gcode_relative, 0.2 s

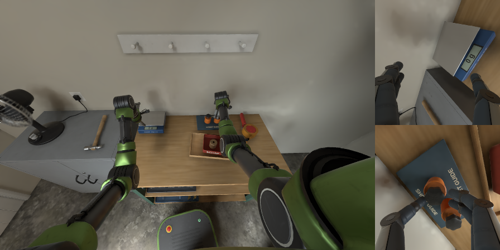R 751 -410 98, 0 1 -100, -79 61 1, 43, tips 0 -31 146, 12 29 147, -12 29 146. L 763 158 217, 74 -6 -67, -67 -11 -74, 126, tips 0 75 145, 12 -74 147, -12 -74 147. Base. Camera 113 -18 818, 63 -14 -77, -22 -98 0

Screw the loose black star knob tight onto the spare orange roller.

T1 G91 G1 X0.3 Y-1.7 Z0.2 A0.0 B-0.3 C6.1 S42.9
T2 G91 G1 X-0.6 Y-0.5 Z0.6
M100 (base) 0.1 -0.2 0.0
